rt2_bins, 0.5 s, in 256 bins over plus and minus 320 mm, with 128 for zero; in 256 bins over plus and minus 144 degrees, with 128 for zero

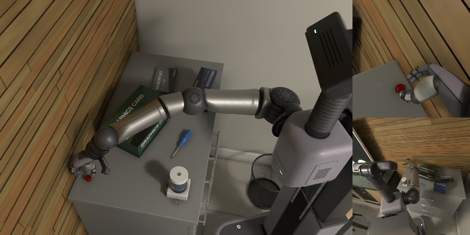R 727 -183 46, 0 0 -100, 98 -18 0, 32, tips 13 17 104, 20 61 105, 5 62 105, -8 34 55. Base. Camera 569 465 1048, -15 -63 -76, -97 23 1

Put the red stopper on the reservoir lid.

0 127 128 125 128 128 128 171 128 130 128 128 128 128 128 127 128 128 128 128 128 128 128
